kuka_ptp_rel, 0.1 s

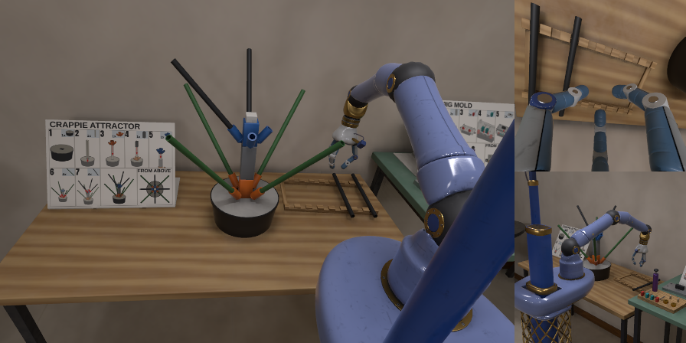R joints 10 60 -2 59 8 68 -83, 636 -90 172, -9 12 -99, 38 92 8, 38, tips 0 -27 147, 23 14 147, -24 14 147. Torso joints 568. Base. Camera -218 419 704, 82 -20 -53, -19 -98 8

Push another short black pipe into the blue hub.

PTP_REL {A1 0.88, A2 2.03, A3 0.03, A4 -0.70, A5 -1.39, A6 -2.69, A7 -3.27}
GRIP(38.7)
